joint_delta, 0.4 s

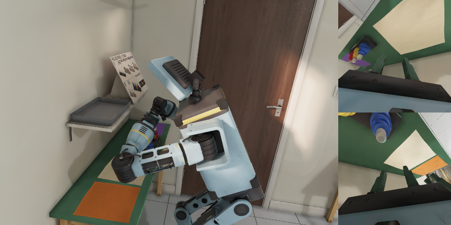R joints 52 51 -12 139 71 -93 7, 419 -229 174, 36 40 -84, -74 67 0, 46. L joints 98 17 -73 126 54 -89 49, 407 -50 171, 33 -41 -85, 77 64 -1, 46. Torso joints 370. Base. Camera 138 1168 804, 9 -94 -33, -99 -12 9

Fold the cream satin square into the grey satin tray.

R499501501501500500500500 L500499500500500499501500 B508555502
